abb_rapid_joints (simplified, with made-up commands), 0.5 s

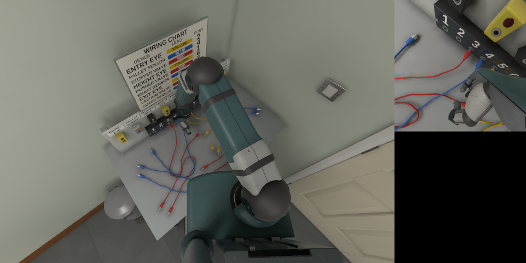R joints -27 62 93 29 -3, 454 218 79, -57 -33 -75, 65 38 -66, 15, tips 17 26 107, 17 68 108, 7 43 74. Torso joints 859. Camera 5 172 941, 47 -1 -88, -2 -100 0
MoveAbsJ [-27.2,62.2,93.0,28.8,-2.9], v10, fine, tool0;
g_MoveTo 14.8;
Set_thumb [17.4,25.9,106.6];
Set_index [17.3,67.7,107.6];
Set_middle [6.6,43.5,74.4];
Set_torso [858.5];

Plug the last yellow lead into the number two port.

MoveAbsJ [-22.1,62.5,94.7,36.5,37.2], v80, fine, tool0;
Set_thumb [17.5,25.6,106.6];
Set_middle [6.6,43.3,73.6];
